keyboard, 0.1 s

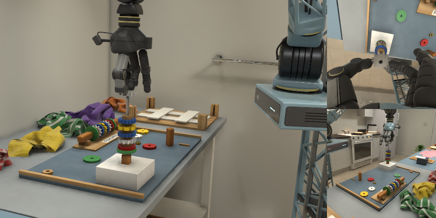R -93 187 1064, 0 100 0, 23 0 97, 41, tips 0 -35 158, 30 94 176, 0 29 160, -30 96 176. Camera 1243, 1 22 98, 100 -4 0

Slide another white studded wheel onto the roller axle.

> f8 q1 x15
